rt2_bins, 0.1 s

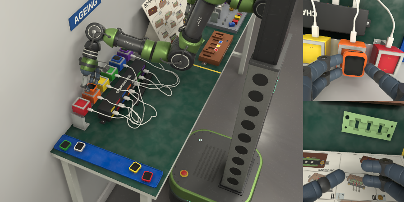R 336 -290 157, 8 1 -100, -15 99 0, 22, tips 0 -20 130, 12 19 131, -12 19 131. L 519 381 170, 6 1 -100, -5 100 1, 33, tips 0 26 145, 12 -24 147, -12 -24 146. Base. Camera -214 1330 1292, 30 -63 -72, -90 -43 0

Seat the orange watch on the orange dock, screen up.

0 128 128 128 128 128 128 211 128 128 128 128 128 128 128 128 128 129 127 127 127 128 127 219 128 128 128 128 128 128 128 128 128 128 128 128
